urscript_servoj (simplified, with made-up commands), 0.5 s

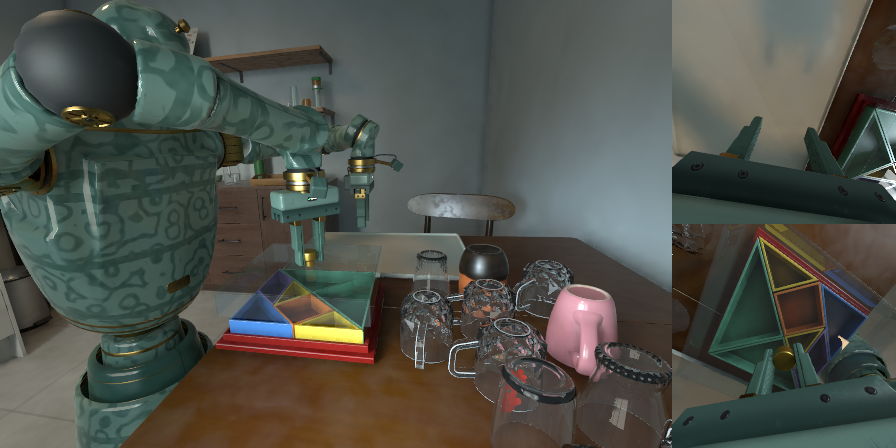R joints 120 9 -105 95 -104 92 -91, 488 14 115, 0 0 -100, -56 -83 0, 27. L joints 107 61 -90 113 128 -111 99, 497 292 116, 0 0 -100, 20 -98 0, 60. Torso joints 186. Base. Camera 754 -465 310, -39 89 -25, 92 39 -5
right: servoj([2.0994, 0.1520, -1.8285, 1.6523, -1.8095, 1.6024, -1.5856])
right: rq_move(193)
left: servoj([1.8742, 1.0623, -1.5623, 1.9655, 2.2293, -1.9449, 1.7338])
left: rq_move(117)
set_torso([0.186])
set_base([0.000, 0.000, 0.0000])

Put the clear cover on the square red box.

right: servoj([2.0457, 0.1526, -1.8524, 1.6511, -1.8403, 1.5541, -1.5524])
right: rq_move(255)
left: servoj([1.8743, 1.0625, -1.5623, 1.9664, 2.2290, -1.9447, 1.7343])
set_base([0.000, 0.000, -0.0002])
